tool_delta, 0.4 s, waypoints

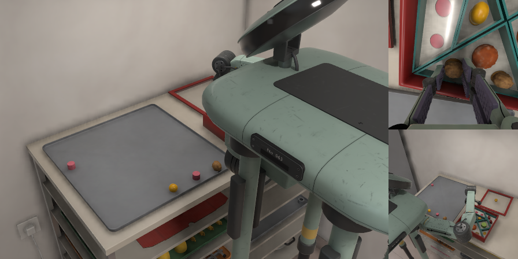R 98 826 1283, 0 100 0, 77 0 -64, 32. Base. Camera 868, 0 55 83, 100 1 0

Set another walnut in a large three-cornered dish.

R500500502500500500515 B500500500
